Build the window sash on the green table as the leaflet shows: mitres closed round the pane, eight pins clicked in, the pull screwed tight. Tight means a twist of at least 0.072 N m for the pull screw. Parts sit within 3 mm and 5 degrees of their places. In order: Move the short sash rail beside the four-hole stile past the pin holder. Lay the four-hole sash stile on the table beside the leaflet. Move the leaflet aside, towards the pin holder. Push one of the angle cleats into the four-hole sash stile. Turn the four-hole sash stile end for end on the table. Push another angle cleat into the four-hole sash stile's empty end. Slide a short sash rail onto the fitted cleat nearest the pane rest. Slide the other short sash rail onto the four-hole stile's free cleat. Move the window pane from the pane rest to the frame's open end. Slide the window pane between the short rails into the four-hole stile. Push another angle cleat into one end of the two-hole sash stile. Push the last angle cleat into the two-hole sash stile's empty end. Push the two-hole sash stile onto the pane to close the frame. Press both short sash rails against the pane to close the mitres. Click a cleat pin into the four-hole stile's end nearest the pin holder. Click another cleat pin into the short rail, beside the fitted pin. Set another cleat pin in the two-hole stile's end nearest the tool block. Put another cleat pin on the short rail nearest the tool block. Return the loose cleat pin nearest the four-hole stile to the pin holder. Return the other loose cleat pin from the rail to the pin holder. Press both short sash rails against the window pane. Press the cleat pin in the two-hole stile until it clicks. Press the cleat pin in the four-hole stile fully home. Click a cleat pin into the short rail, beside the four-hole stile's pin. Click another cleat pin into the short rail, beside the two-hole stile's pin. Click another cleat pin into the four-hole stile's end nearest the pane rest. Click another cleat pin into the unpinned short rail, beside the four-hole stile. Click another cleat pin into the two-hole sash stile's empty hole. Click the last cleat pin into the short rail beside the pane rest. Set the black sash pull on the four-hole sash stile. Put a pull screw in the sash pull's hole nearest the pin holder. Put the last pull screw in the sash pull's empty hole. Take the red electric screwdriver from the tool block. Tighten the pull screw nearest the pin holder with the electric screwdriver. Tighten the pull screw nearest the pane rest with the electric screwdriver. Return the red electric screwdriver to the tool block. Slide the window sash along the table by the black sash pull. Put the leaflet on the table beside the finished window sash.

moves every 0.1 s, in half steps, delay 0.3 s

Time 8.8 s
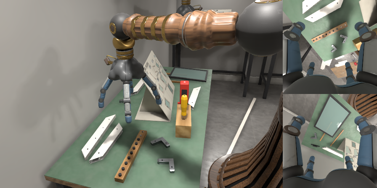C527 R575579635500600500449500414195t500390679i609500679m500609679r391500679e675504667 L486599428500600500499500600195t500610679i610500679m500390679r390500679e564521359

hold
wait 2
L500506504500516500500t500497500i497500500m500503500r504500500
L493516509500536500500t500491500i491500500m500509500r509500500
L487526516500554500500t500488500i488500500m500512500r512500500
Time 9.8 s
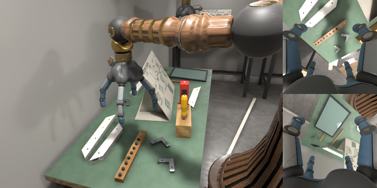C527 R575579635500600500449500414195t500390679i609500679m500609679r391500679e675504667 L484603430500600500524500597182t500601679i601500679m500399679r399500679e562523361

L480536521501580502500t500494500i489500500m500511500r511500500e468510528
L480538521501580502500t500492500i489500500m500511500r511500500e472514526
L480538521501580502500t500492500i489500500m500511500r511500500e469512529
L482540520500580500500t500491500i488500500m500511500r512500500e470512529
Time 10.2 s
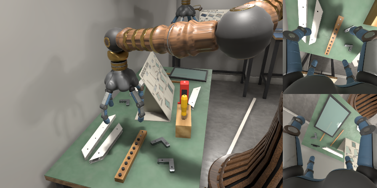C527 R575579635500600500449500414195t500390679i609500679m500609679r391500679e675504667 L479612435501600500576500565160t500592679i587500679m500413679r413500679e556525365

L481538522501580502500t500491500i488500500m500512500r512500500e469514531
L481538522501578502500t500491500i488500500m500512500r512500500e471514531
L480538521499578503500t500491500i488500500m500512500r512500500e470514533
L480538521499580503500t500491500i488500500m500512500r512500500e469514536
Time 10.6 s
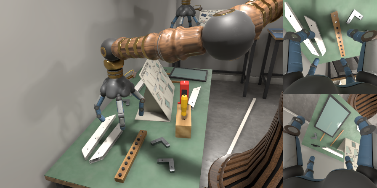C527 R575579635500600500449500414195t500390679i609500679m500609679r391500679e675504667 L474621439501600500600499508137t500582679i574500679m500426679r426500679e550527371

L480536521501580502500t500489500i489500500m500511500r511500500e471514535
L482536520500576500500t500488500i494500500m500506500r505500500e474514534
L484534519501570502500t500488500i496500500m500505500r504500500e474516534
L487526516501556502500t500496500m500502500
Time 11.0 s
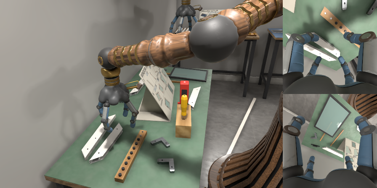C527 R575579635500600500449500414195t500390679i609500679m500609679r391500679e675504667 L469630444500600500586500449111t500571679i559500679m500440679r441500679e544530377

L491516510501538502500t500493498i487500497m500513497r514500497
L498506505499520503500t500497500i499500500m500501500r501500500
Lt500495499i495500499m500505499r504500499
Lt500498501i506500501m500494501r494500501
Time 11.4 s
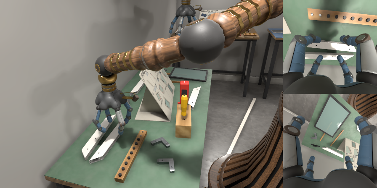C527 R575579635500600500449500414195t500390679i609500679m500609679r391500679e675504667 L465638448501600500548500412090t500557679i553500679m500448679r447500679e539533383

Lt500498500
L502498499
hold
hold
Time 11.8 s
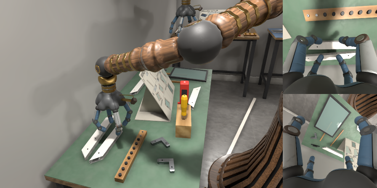C527 R575579635500600500449500414195t500390679i609500679m500609679r391500679e675504667 L464639449500600500540500408081t500553678i548500678m500452678r452500678e539533384

hold
L504496500
L504494500
hold
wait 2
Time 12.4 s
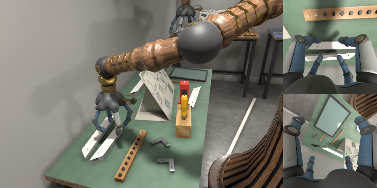C527 R575579635500600500449500414195t500390679i609500679m500609679r391500679e675504667 L464639449500600500540500408084t500552679i552500679m500448679r449500679e539533384

L502502523
L501508547
L499518565499498498500e468516551
L501530568e468522555
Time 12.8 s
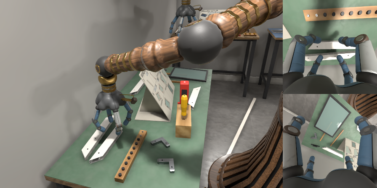C527 R575579635500600500449500414195t500390679i609500679m500609679r391500679e675504667 L464639449500600500540500409084t500552679i552500679m500448679r449500679e539533384

L503550546e481532544
L503562514e493540531
L503554501e501534519
L504542499e500530517
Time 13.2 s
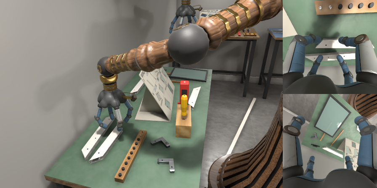C527 R575579636500600500449500414195t500390679i609500679m500609679r391500679e675504667 L464645463501600500541499409084t500552679i552500679m500448679r449500679e534537393

L504528499e499520513
L503516501e498512511
L501506502e497506510
hold
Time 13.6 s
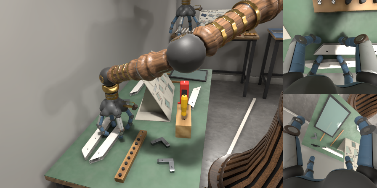C527 R575579635500600500449500414195t500390679i609500679m500609679r391500679e675504667 L464657463501600500541499409084t500552679i552500679m500448679r449500679e533544397

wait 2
L502500499
L502498499r499498501
Lm499499501
hold
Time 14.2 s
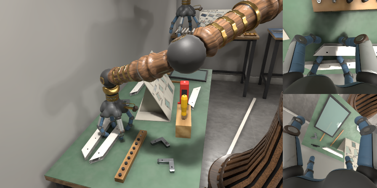C527 R575579636500600500449500414195t500390679i609500679m500609679r391500679e675504667 L464658463500600500541500409083t500552679i552500679m500449678r449501678e533545397

Lm499498501r498498501
hold
L501500497
L498498488
L494496479r498500500
L492496473
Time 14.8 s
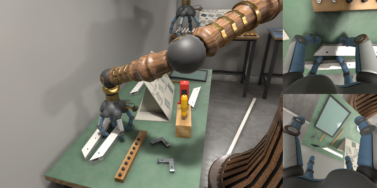C527 R575579636500600500449500414195t500390679i609500679m500609679r391500679e675504667 L464658463500600500541500409084t500552679i552500679m500449679r448500679e533545397

L492498473r500501500
L492500475m500501500r501501500
L495500476
L499500486500500500500m500502499
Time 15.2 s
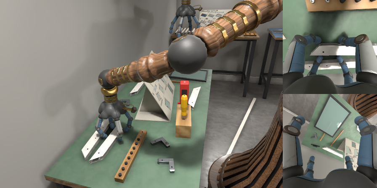C527 R575579636500600500449500414195t500390679i609500679m500609679r391500679e675504667 L462657459500600500541500409085t500552679i552500679m500447679r447499679e534545396

hold
hold
Lt500498500i498500500m500503500r503500500
Lt500496500i495500500m500504500r505500500
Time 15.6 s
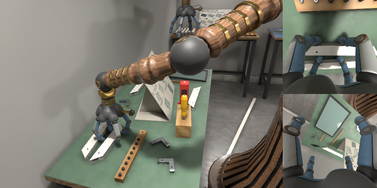C527 R575579636500600500449500414195t500390679i609500679m500609679r391500679e675504667 L460658455500600500541500409085t500552679i552500679m500448679r448500679e535545394

Lt500496500m500504500
Lt500496500i495500500m500504500r505500500
Lt500496500i495500500m500504500r505500500
Lt500496500i495500500m500504500r505500500
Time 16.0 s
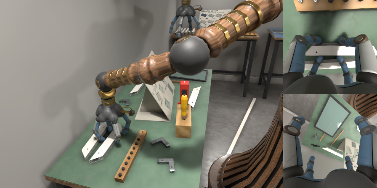C527 R575579636500600500449500414195t500390679i609500679m500609679r391500679e675504667 L460658455500600500541500409080t500550679i550500679m500451679r450500679e535545394

Lt500496500i495500500m500504500r505500500
Lt500496500i495500500m500504500r505500500
Lt500496500i495500500m500504500r505500500
Lt500496500i495500500m500504500r505500500
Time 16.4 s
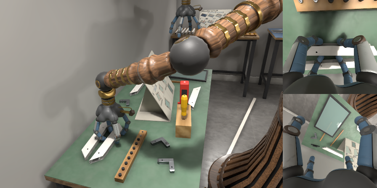C527 R575579635500600500449500414195t500390679i609500679m500609679r391500679e675504667 L460658455500600500541500409070t500545679i544500679m500455679r455500679e535545394

Lt500496500i499500500m500501500r502500500
Lt500497499i495500498m500505498r506500498
Lt500493497i487499495m501513495r514500495
Lt500487494i480499491m501521491r522501490
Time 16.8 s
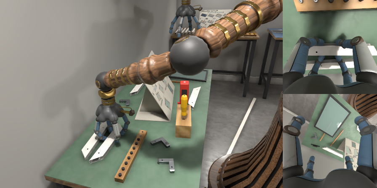C527 R575579636500600500449500414195t500390679i609500679m500609679r391500679e675504667 L460658455500600500541500409062t500540679i539500679m500459679r459500679e535545394

L502494499t500487494i480499491m501520492r521502491
L502476499i483496493m503517493r517504493e493486503
L503454497500498500500i484494493m506513494r515507494e495472493
L512438480500488500500i484492493m507512495r514509494e507466474
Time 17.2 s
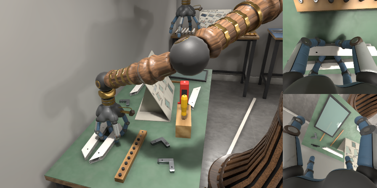C527 R575579636500600500449500414195t500390679i609500679m500609679r391500679e675504667 L460658455501600500541500409054t500537678i535502677m498464677r464497677e535545394

L525434460500476500500m508512495r514510494e521466455
L541444430500458500500i484491493m509512495r514511494e541470435
L554458408500442500500r514512494e561478420
L560468395500436500500e568486422
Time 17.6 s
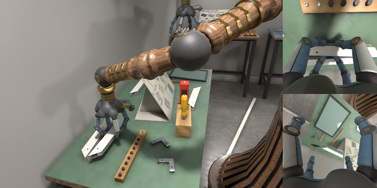C527 R575579636500600500449500414195t500390679i609500679m500609679r391500679e675504667 L461650453501600500545500411049t500536677i534504677m496467676r466495676e536540390

L564476394499436498500i484490493m510512495r514514494e576490425
L564484394501436497500e577494433
L564490394501436497500i484488493m512512495r514515494e583496438
L564500394499436498500e584504446
